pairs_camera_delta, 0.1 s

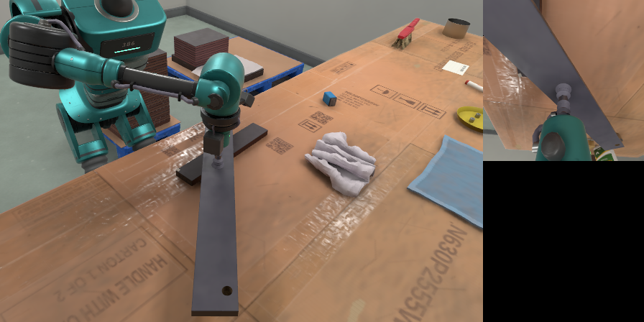R -46 7 698, -8 77 63, 95 25 -19, 0. Camera 522, 9 -78 -63

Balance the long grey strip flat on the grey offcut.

position x=+1 y=-17 z=+18 rotation rx=-0.5 ry=+6.3 rz=+5.3
